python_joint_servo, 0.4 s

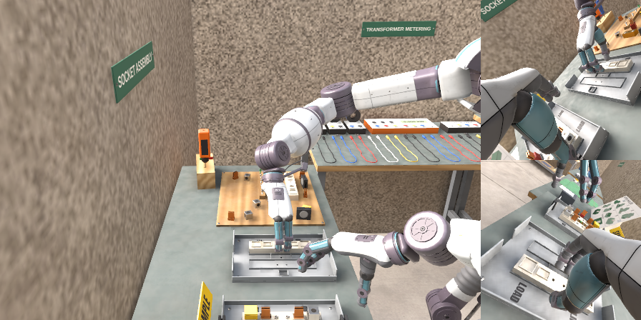R joints 90 27 -89 87 100 -51 -45, 672 92 896, 0 4 -100, -8 100 4, 45, tips 21 25 153, 34 90 155, 9 90 154. L joints 62 89 -70 131 25 -26 49, 557 345 971, 31 -4 -95, -84 45 -30, 119, tips 21 14 152, 30 -130 154, 6 -130 154. Torso joints 514. Base. Camera 698 1068 1592, 9 -91 -41, -100 -9 -1
right.servo_j([1.563, 0.471, -1.549, 1.527, 1.748, -0.888, -0.778])
right.gripper.move(0.045)
right.move_thumb(0.021, 0.025, 0.153)
right.move_index(0.034, 0.090, 0.155)
right.move_middle(0.009, 0.090, 0.154)
left.servo_j([1.082, 1.562, -1.221, 2.286, 0.443, -0.452, 0.863])
left.gripper.move(0.119)
left.move_thumb(0.021, 0.014, 0.152)
left.move_index(0.030, -0.130, 0.154)
left.move_middle(0.006, -0.130, 0.154)
torso.move(0.514)
base.move(0.000, 0.000, 0.000)

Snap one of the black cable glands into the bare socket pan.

right.servo_j([1.618, 0.481, -1.553, 1.563, 1.765, -0.912, -0.735])
right.move_index(0.034, 0.091, 0.155)
right.move_middle(0.009, 0.091, 0.154)
